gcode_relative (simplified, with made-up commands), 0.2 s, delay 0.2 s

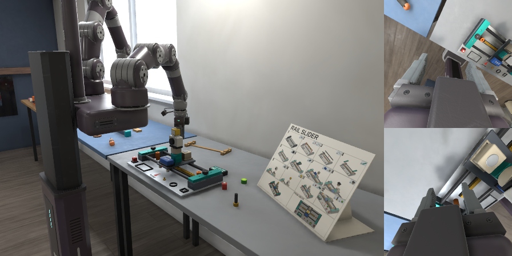R 468 95 127, -1 0 -100, -70 -71 0, 58. L 303 353 351, 0 0 -100, 34 -94 0, 85. Base. Camera -410 -1140 567, 59 77 -24, 79 -61 -1

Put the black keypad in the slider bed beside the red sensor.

T1 G91 G1 X8.5 Y-55.5 Z0.4 A-0.1 B-0.1 C-11.0 S57.8
